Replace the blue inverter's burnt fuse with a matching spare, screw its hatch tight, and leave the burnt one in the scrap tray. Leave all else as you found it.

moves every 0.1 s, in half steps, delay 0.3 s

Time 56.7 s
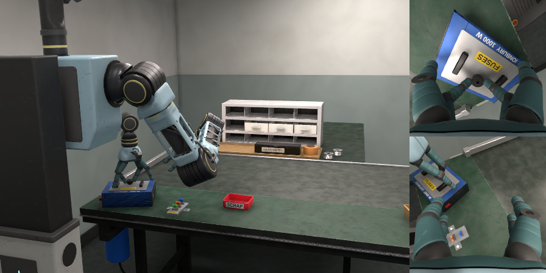C512 R476605639450571550571500570112t519434631i519566631m481566631r481434631e491580536 L428622636500600499422499438112t519575627i519425627m481482630r481518630e357570606

L499494521502344501500
L492496521502344501500
L489496519500344500500
L483494517500344500500
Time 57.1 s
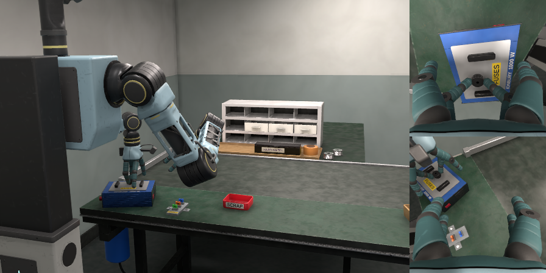C512 R476605639450571550571500570112t519434631i519566631m481566631r481434631e491581536 L430622640500600500500500400112t519575627i519425627m481482630r481518630e363572603

L480494514500344500500e518512475
L476494508501344503500e514512473
L473494503501344503500
L474494497501344503500
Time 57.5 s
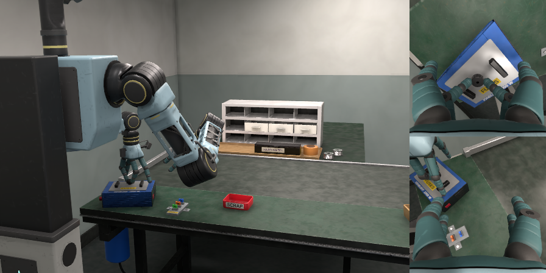C512 R476605639450571550571500570112t519434631i519566631m481566631r481434631e491581536 L428622644501600499578499438112t519575627i519425627m481482630r481518630e367575598

L475494493500354500500
L481494493500394500500
hold
hold
